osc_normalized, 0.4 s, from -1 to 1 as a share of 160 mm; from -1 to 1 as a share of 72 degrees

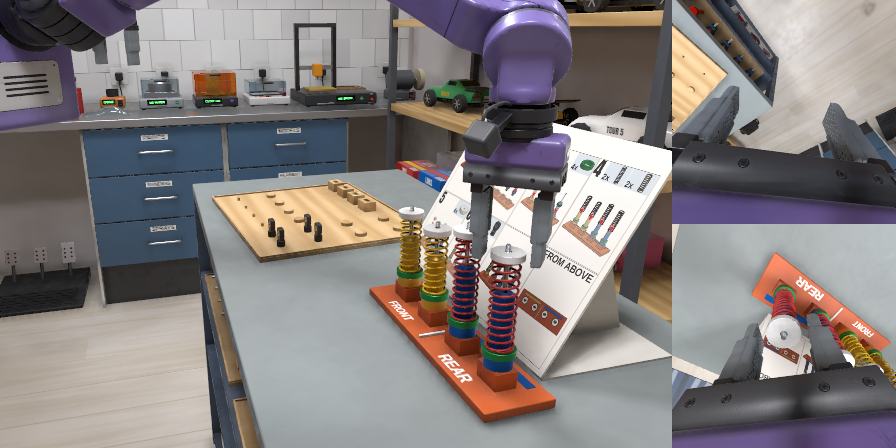R 133 -824 996, 1 0 -100, -5 100 0, 50. L 490 166 1153, 0 0 -100, 0 100 0, 94. Base. Camera -474 -966 1220, 82 48 -31, 50 -86 0

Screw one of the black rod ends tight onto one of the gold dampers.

[0.075, 0.103, 0.351, -0.001, 0.000, 0.021, -0.06, 0.000, 0.000, 0.000, 0.000, 0.000, 0.000, -1.00, 0.000, 0.000, 0.000]
